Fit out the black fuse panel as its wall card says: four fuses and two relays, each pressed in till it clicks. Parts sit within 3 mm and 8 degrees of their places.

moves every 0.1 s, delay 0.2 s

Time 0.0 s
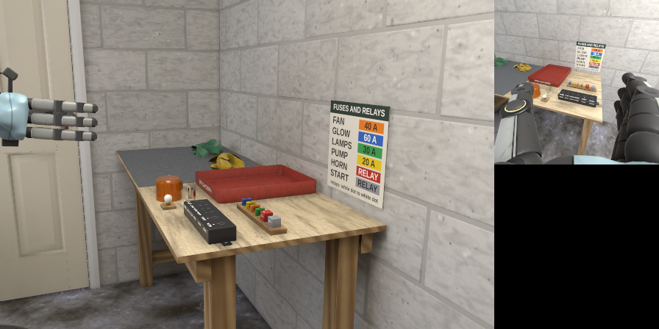C512 R395528503582511556557498418152t500408676i530590678m500590678r470590678e316409484

hold
B505500500
B517500500
B533500500
B546500500
B554500500
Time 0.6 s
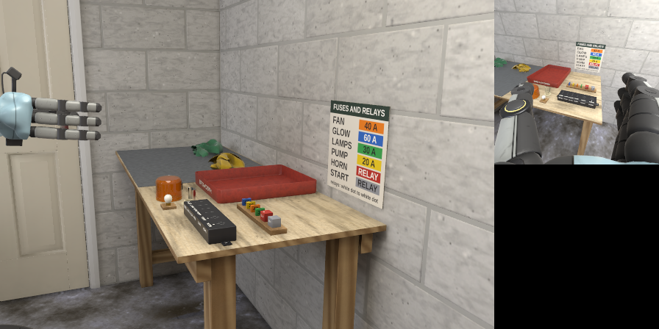C512 R401528505582511556557498418152t500408676i530590678m500590678r470590678e322409485

B556500500
B551500500
B541500500
B525500500
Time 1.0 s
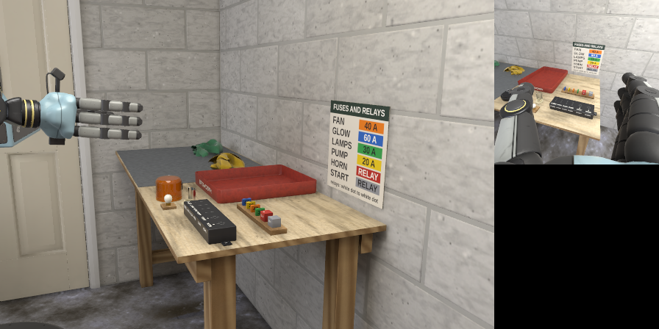C512 R423528510582511556557498418152t500408676i530590678m500590678r470590678e344409490

hold
hold
hold
hold
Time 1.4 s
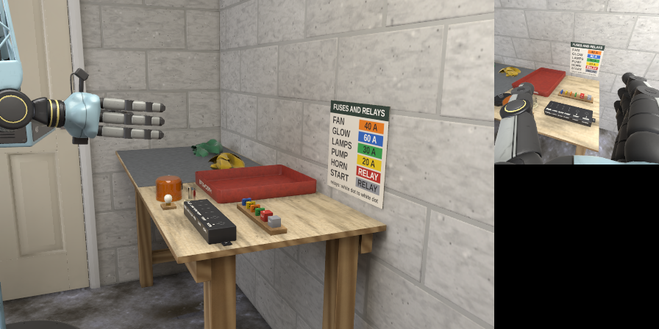C512 R429528511582511556557498418152t500408676i530590678m500590678r470590678e350409492

hold
Ri500504498r500504498
Ri500515493r500515493
R500500500i500524487r500524487
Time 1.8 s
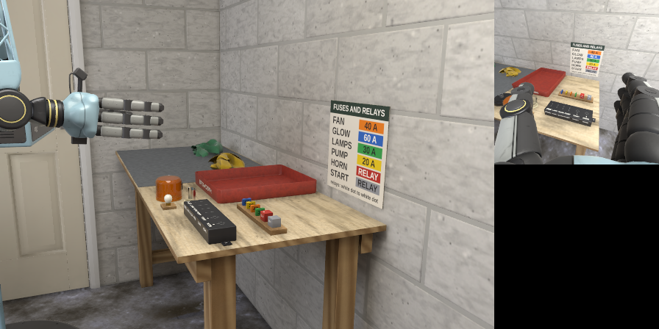C512 R429528511582511556557498418152t500408676i530591678m500590678r470591678e350409492

Ri500528483r500528483
Ri500522485r500522485
hold
hold
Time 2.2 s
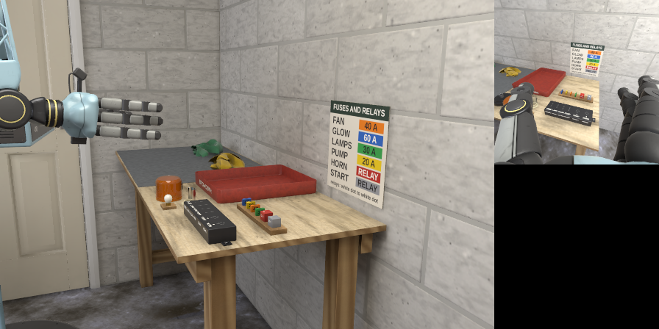C512 R429528511582511556557498418152t500407676i530620661m500590678r470620661e350409492

hold
R503502502499498500500t500501500m500499500
R508504504498496501500t500504500m500496500
R515508507497493501500t500508500m500492500
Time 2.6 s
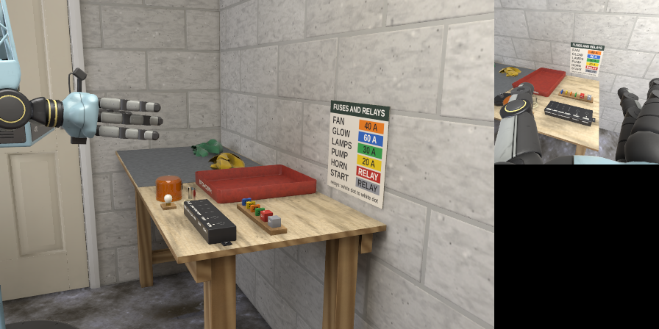C512 R429528512581512557557497418152t500408676i530624657m500590678r470624657e350409492

R520511510496491502500t500510500m500490500
R525515513495489502500t500511500m500490500
R528516515493487503500t500509499m500490499
R529517516493486503500t500508499m500490499
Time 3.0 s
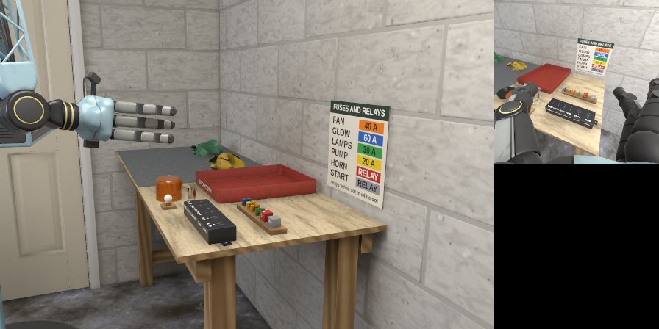C512 R435532515575516564566495425140t500416676i530625657m500580679r470625657e354411492

R529517516493486503500t500506499m500490499
R529519516493486502500t500506500m500489500
R529518516492487502500t500507500m500489500
R529518517492487502500t500508500m500488500
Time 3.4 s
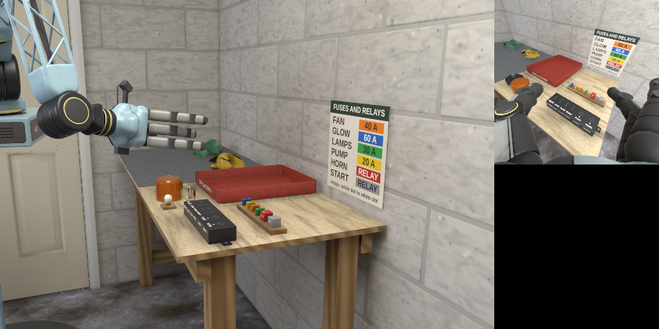C512 R448540522557526578581491443116t500426676i530625657m500566678r470625657e369417493

R528517517492487502500t500509500m500489500
R528519518492487503500t500509500m500488500
R529518518492487503500t500509500m500488500
R528517520491487502500t500509500m500488500
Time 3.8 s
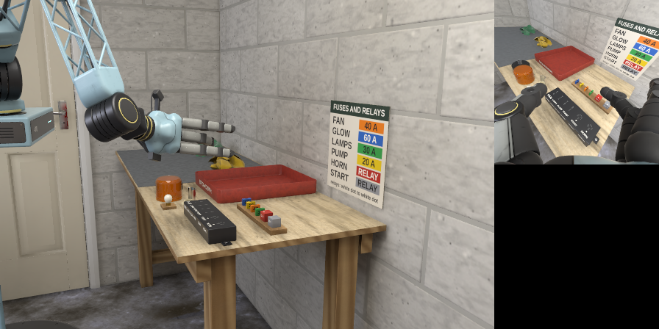C512 R459547528543535583590488459097t500434676i530625657m500554678r470625657e378422495

R528517520491487502500t500509500m500488500
R528517521491487502500t500509500m500488500
R528517522491488502500t500509500m500495500
R527517524491488501500t500510500m500495500
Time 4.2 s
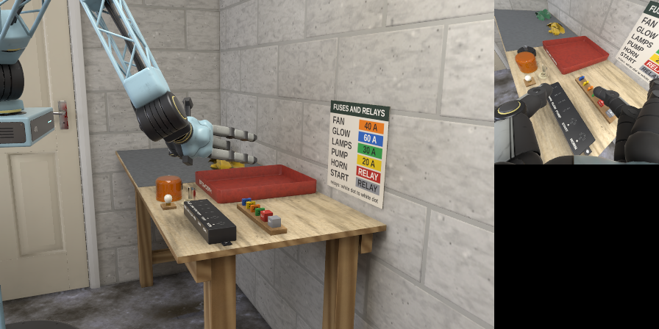C512 R470555537524546585597488479073t500443676i530625657m500540678r470625657e391428502

R526516525490488501500t500511500m500497500
R526517525490488501500t500512500
R526517525490488501500t500512500
R525519525490488501500t500503499i500499501m500494499r500499501
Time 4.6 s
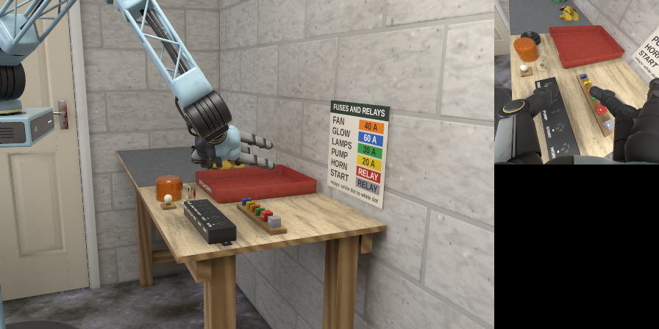C512 R481562546508557582599489498056t500454676i530625657m500534678r470625657e403434511

R524519524490488501500t500512497i500495505m500479494r500495505
R522520523490488501500t500502500i500501500m500500501r500501500
R520520521491489501500t500503500i500501499m500500501r500501499
R517518518492491500500t500500501m500511503
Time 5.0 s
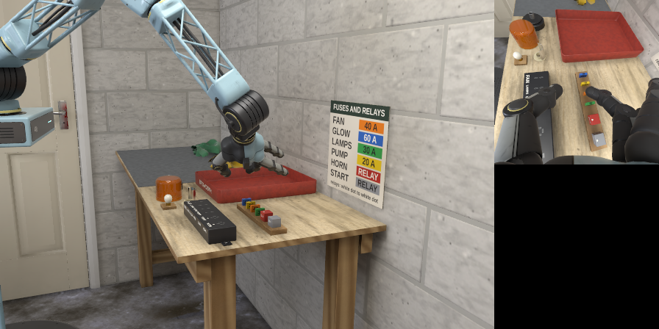C512 R491570556492568573598492518035t500464675i530623659m500522675r470623659e414442523

R513516515493493500500m500506501
R510512512494494500500i500503497r500503497
R508510509495495500500i500504496r500504496
R506507506496497500500
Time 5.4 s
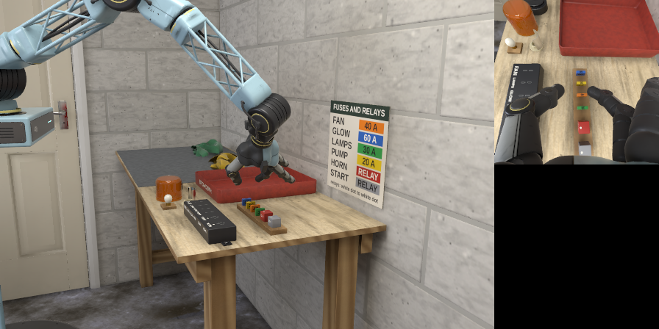C512 R497578563482575564595496531042t500465675i530621660m500531678r470621660e423450533

R503504504498498500500e503503509
Re502501507
R501500501i500505496r500505496
hold
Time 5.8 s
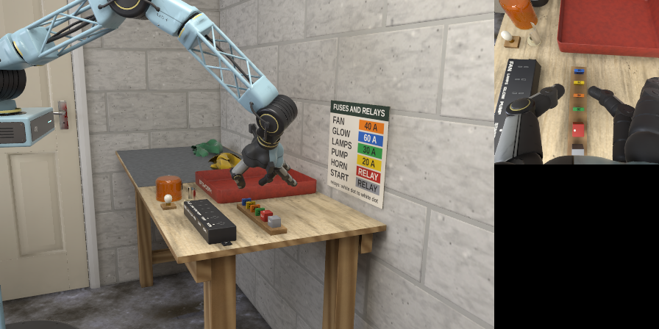C512 R499581565479578560593498536043t500465676i530622660m500532678r470622660e426454539

Ri500503497r500503497
hold
hold
R500504500
R501508501
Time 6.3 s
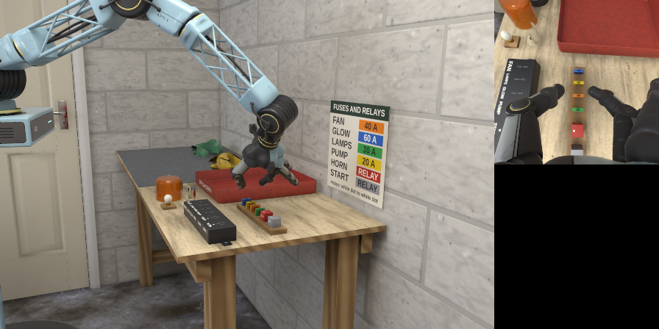C512 R500581565479578560593497536043t500465676i530625656m500532678r470625656e426454539

R503515501
R505520501
R505525501500501500500
R505526501
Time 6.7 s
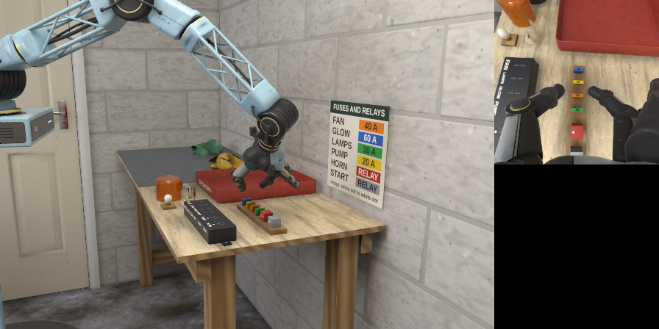C512 R500585565479578559593497536043t500465676i530625656m500532678r470625656e428459539

R503525501
R502522500
R501517500
R500512500
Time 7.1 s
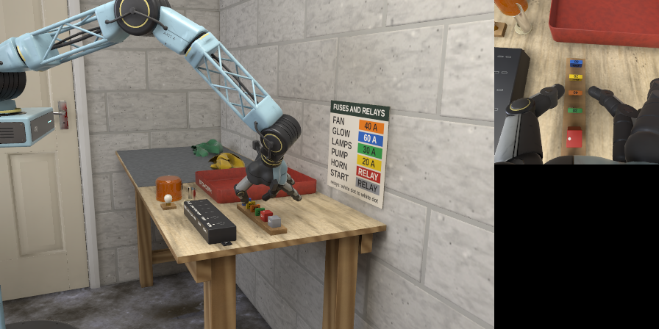C512 R502595566479578560594498535043t500465676i530625656m500532678r470625656e431467538

hold
R500501500
hold
hold
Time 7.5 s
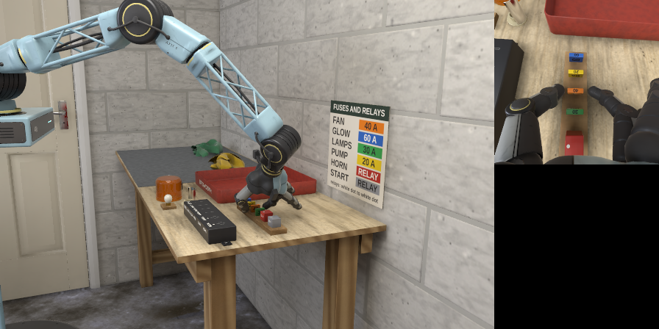C512 R502600566480578560594498535043t500465676i530625656m500532678r470625656e431469538

Rt500501500m500498500
Rt500504500m500495500
Rm500495500
Rt500504500m500495500
Rt500504500m500495500
Rt500504500m500495500
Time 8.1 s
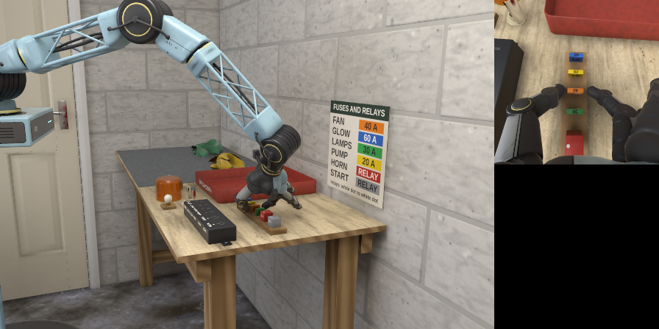C512 R502600566480578560594497535036t500468675i530625656m500528678r470625656e431469538

Rt500504500m500495500
Rt500504500m500495500
Rt500501500m500499500
Rt500502499i500498502m500495498r500498502
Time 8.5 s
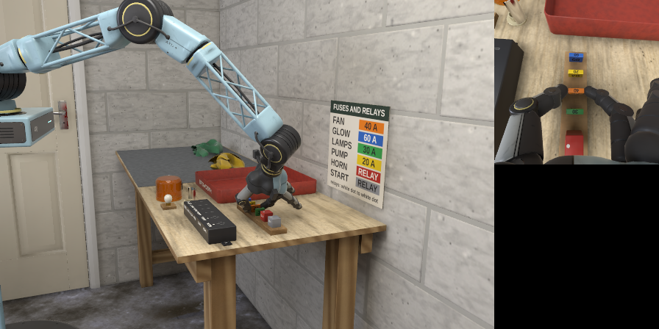C512 R502600566480578560594497535028t500472675i530625656m500523678r470625656e431469538

Rt500505498i500493506m500490496r500493506
Rt500508498m500486495
Rt500508498i500492506m500488496r500492506
Ri500492506m500488496r500492506
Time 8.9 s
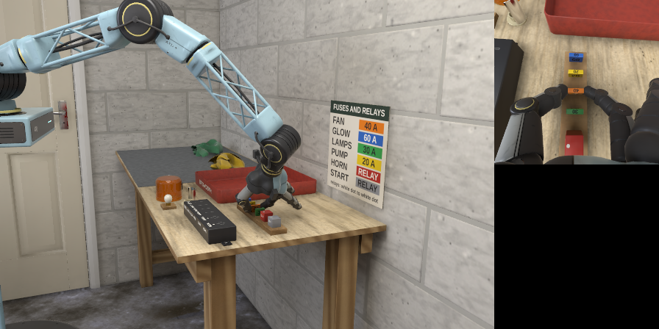C512 R502600566480578560594497535025t500473675i530622660m500521678r470622660e431469538

Ri500492506r500492506
R500498500i500492505r500492505
R500494500i500492505r500492505
R499486500i500492505r500492505
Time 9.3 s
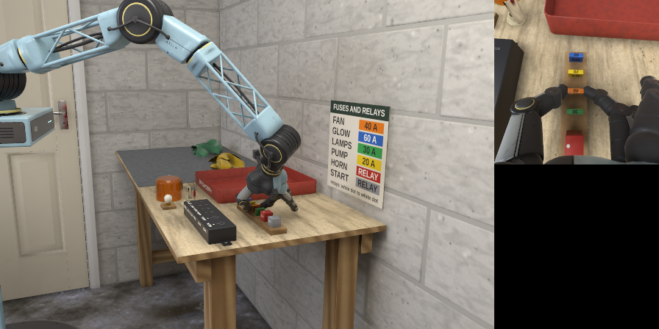C512 R502600566480578560594497535024t500473675i530612667m500521677r470612667e431469538

R497478500i500492505r500492505
R488471501i500492505r500492505
R477468501i500493504r500493504
R464470502
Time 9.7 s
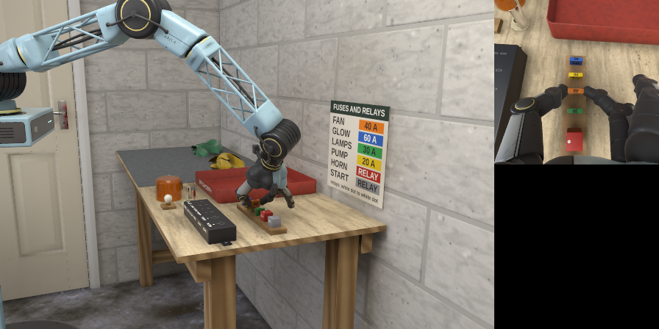C512 R502593566480578560594497535024t500473675i530603672m500521677r470603672e429461538

R455476503e478454501
R450485504e479460501
R449492503e480467499
R451498502500499501500
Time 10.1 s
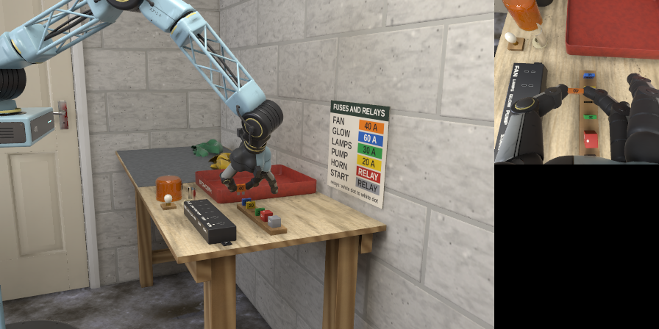C512 R489583566481578560594497534024t500473675i530598675m500521677r470598675e422447538

R455500502
R463503503
R472507502
R484511500
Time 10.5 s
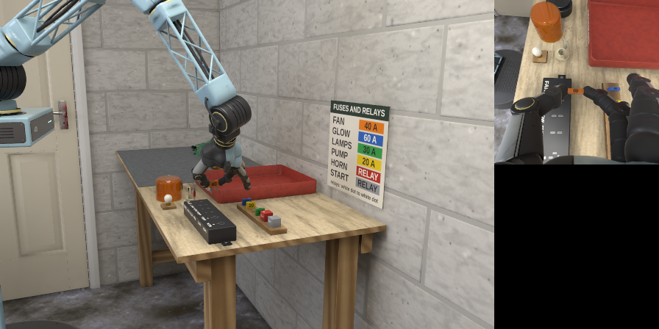C512 R468581568481578560594497534024t500473675i530597676m500521677r470597676e414434537

R492512500
R497510500
R499506500
hold
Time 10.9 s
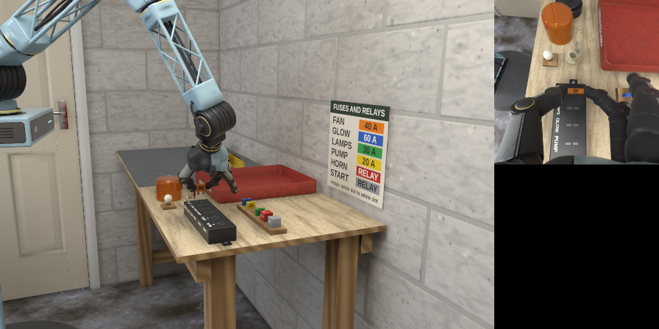C512 R460585568480578560594497535024t500473675i530597676m500521677r470597676e413434535

hold
hold
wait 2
R499503501t500515495i500501499m500479492r500501499
R498506502t500524490i500502499m500466483r500502499
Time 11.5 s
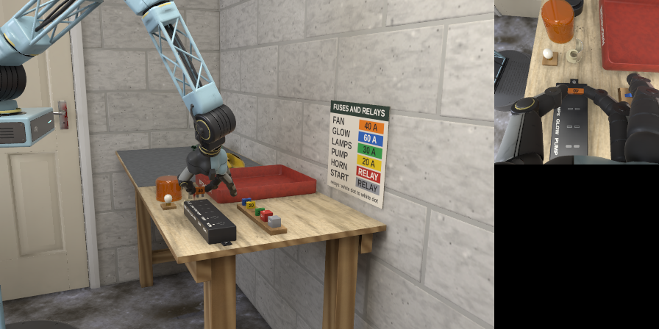C512 R460586568480578560594498535024t500473675i530597676m500521677r470597676e414435535

R498508501t500527488i500500499m500461480r500500499
R499507500t500527488i500498500r500498500
R500505500i500497501m500460480r500497501
R500505501t500526489m500460479
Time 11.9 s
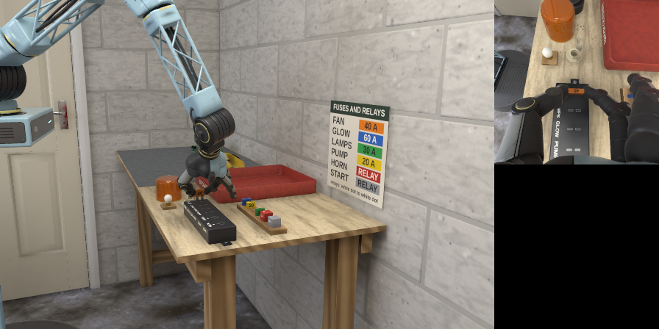C512 R459589568480578560594498535022t500475675i530598675m500521677r470598675e415436534

R500507501
R500508500
R500507500
hold
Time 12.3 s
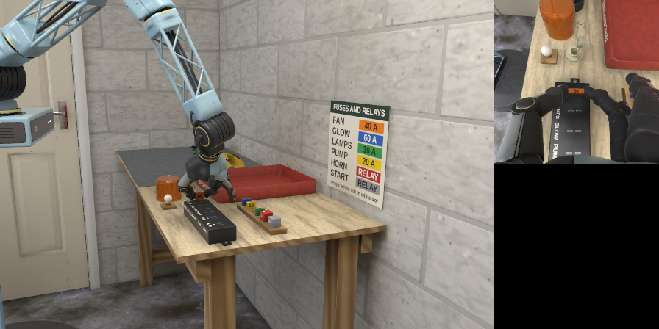C512 R459591568480578560594498535022t500475675i530595676m500521677r470595676e416438534

hold
hold
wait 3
R500502500t500514495m500479492
R500501500t500501500m500499500
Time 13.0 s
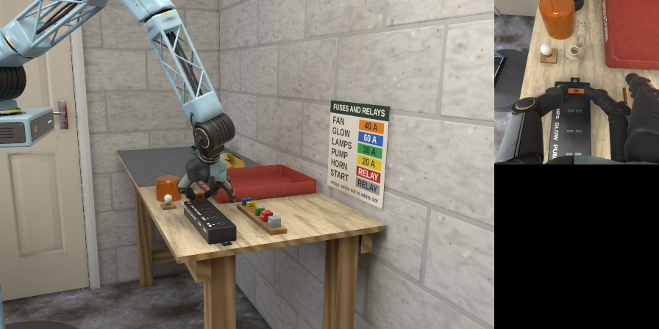C512 R459592568480578560594498535022t500475675i530595676m500520677r470595676e416438534

Rt500499500m500501500
R500501501
Rt500499500
Rm500500499
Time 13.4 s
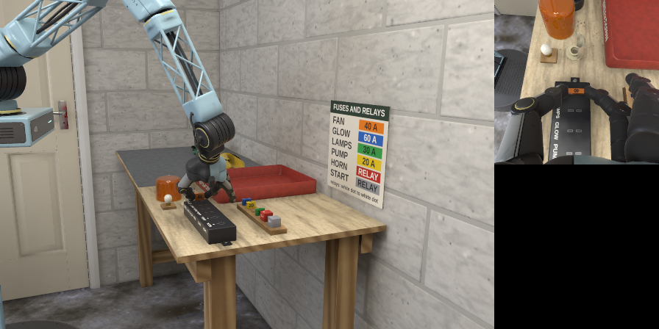C512 R459591568480578560594498535026t500473675i530595676m500523678r470595676e416438534

R500500500t500495500i500502499m500504500r500502499
R500498500t500491500i500515492m500511500r500515492
R501490500t500489501i500517491r500517491
R501483500t500495501i500516490m500506501r500516490
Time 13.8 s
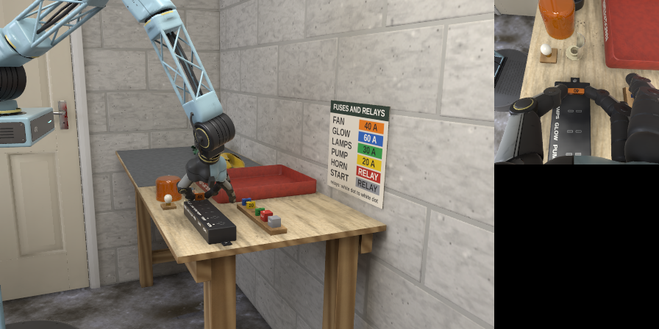C512 R459592568480578560594498535031t500471675i530596675m500525677r470596675e416438534

R504481502t500499501i500516489r500516489
R508484503i500513490r500513490e497492508
R515489505e502498509
R519494506t500501500i500503497r500503497e505504507
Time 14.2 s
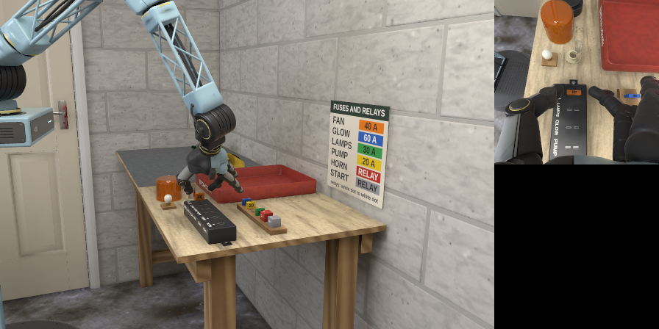C512 R461585569480578560594497535045t500464676i530619662m500533678r470619662e414434535

R517500505i500503497r500503497e507508504
R512505503i500504496r500504496e507509503
R506508502
R503510501
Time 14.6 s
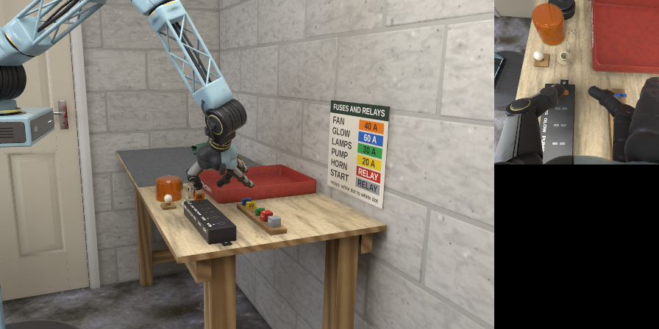C512 R468584571479578559594498535044t500465676i530621660m500533678r470621660e416436538

R500510500i500505496r500505496
R500513499
R500516500i500503497r500503497
R500518500
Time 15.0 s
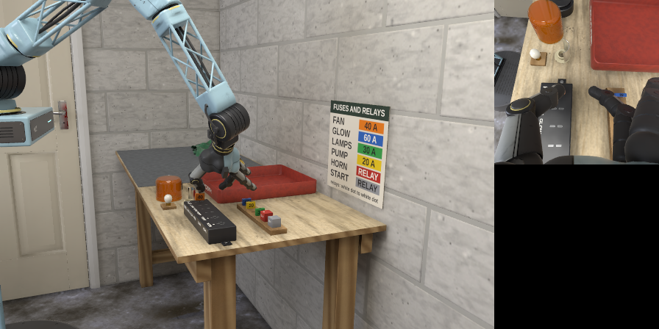C512 R469586571479577560594499535042t500467675i530624657m500533678r470624657e418439538

hold
R500514500t500497502
hold
hold
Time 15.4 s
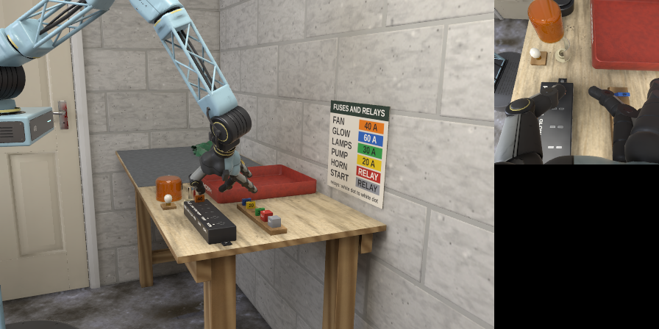C512 R468587571477577559594501535042t500467674i530625656m500533678r470625656e419440539

R500506501t500496503
R500500501
R499497501
R501495502
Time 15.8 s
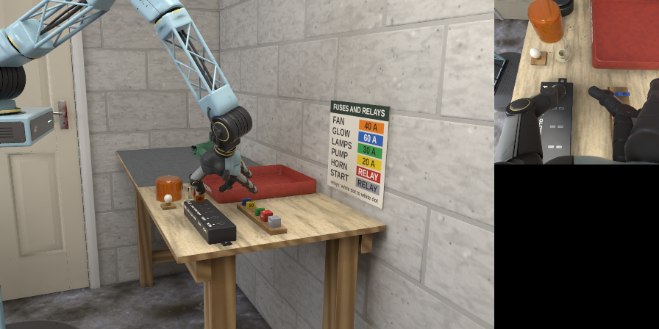C512 R469587571477577559594501535043t500466676i530625656m500533678r470625656e418440539

R511490505t500498501
R523488509t500501499
R536494515
R544502518t500502499
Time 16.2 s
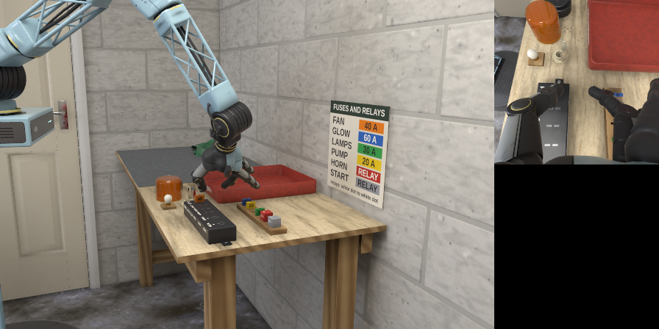C512 R473583573480578560594498535046t500463677i530625656m500533678r470625656e418438539

R546511519t500501499
R541516517500500499500
R529519513
R517517508
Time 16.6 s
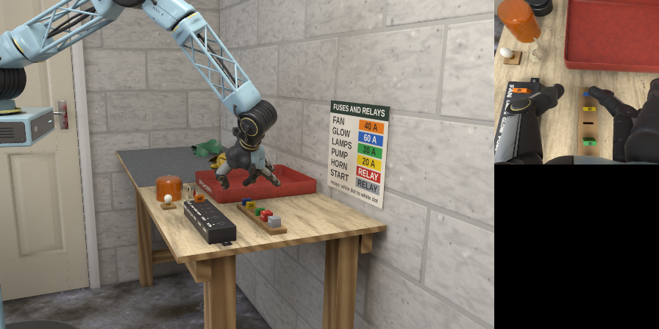C512 R489586580479578559593498536044t500465676i530625656m500533678r470625656e423447543

R507513503
R503507501
R500503500e501501503
hold
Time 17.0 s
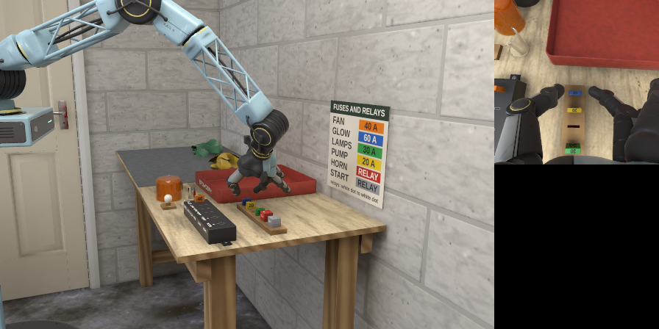C512 R496592582479578559593498536044t500465676i530625656m500533678r470625656e429457546

hold
hold
hold
hold
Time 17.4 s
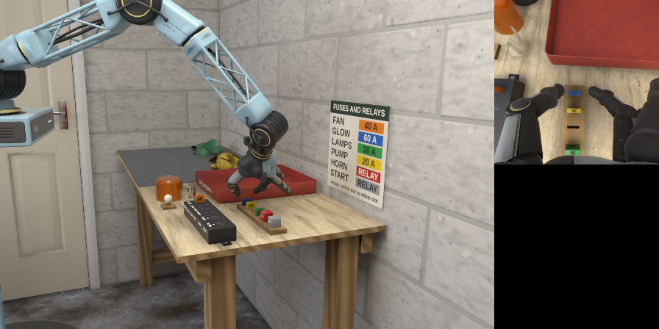C512 R496592582480578559593497535044t500465676i530625656m500533678r470625656e429457546

R500503500t500502500m500498500
R499507499i500499501m500496499r500499501
R499512499t500506498i500495505m500490497r500495505
R499514499t500501500i500500501m500498500r500500501
R500514500m500502500
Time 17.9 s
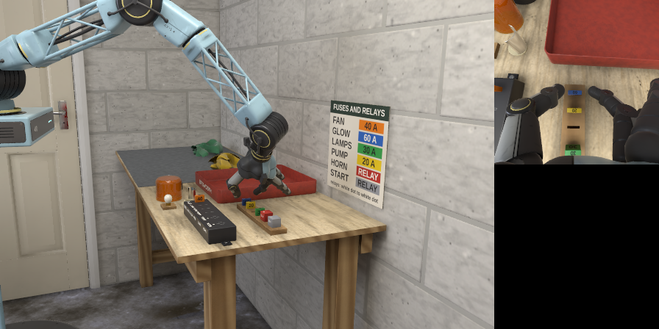C512 R496594582480578559593497535040t500466676i530625657m500530678r470625657e429458546

R500511500
Rm500503501
R500501500
hold
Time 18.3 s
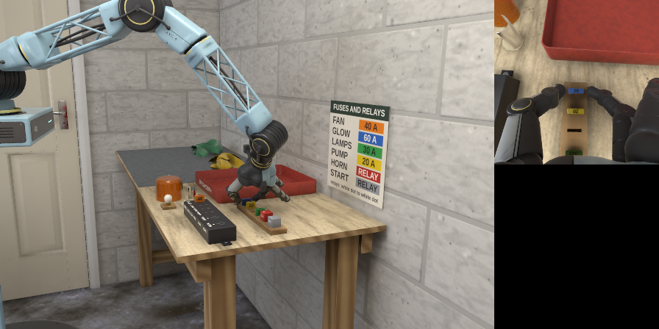C512 R496599582480578559593497536039t500467676i530624658m500529677r470624658e430461546

hold
Rt500503500m500496500
Rt500505500m500494500
hold
Rt500505500m500494500
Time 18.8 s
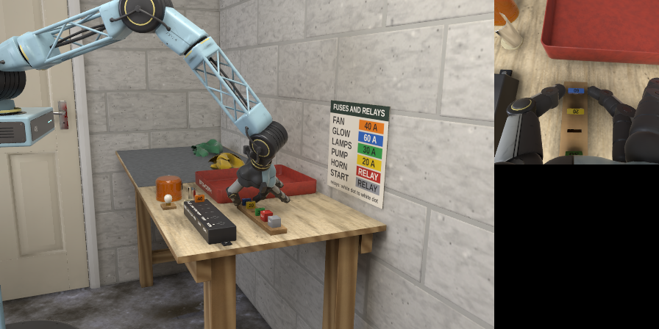C512 R496599582480578559593497535038t500468676i530623658m500529678r470623658e430462546

Rt500505500m500494500
Rm500494500
Rt500501500m500498499
Rt500503499i500499500m500493497r500499500
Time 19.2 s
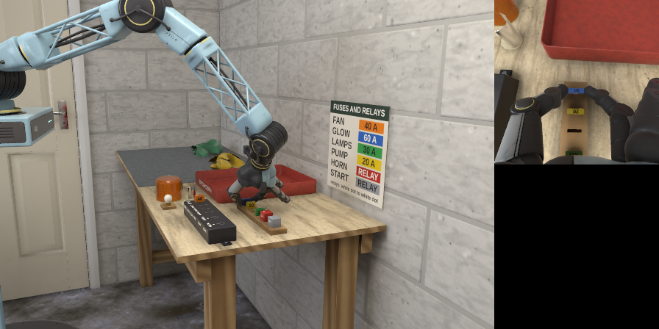C512 R496599582480578559593497535027t500473676i530623658m500523679r470623658e430462546

Rt500507498i500496503m500488496r500496503
Rt500508497i500492506m500486495r500492506
Ri500493506m500487496r500493506
Rt500509497i500495504r500495504
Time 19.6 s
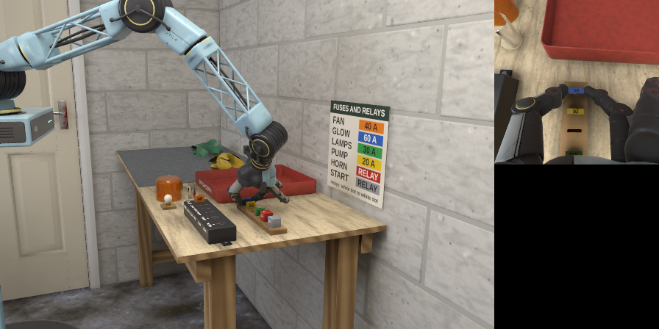C512 R496599582480578559593497535025t500474676i530617663m500522678r470617663e430462546

R500498500i500497502r500497502
R500496500
R500490500
R499482499i500498501r500498501
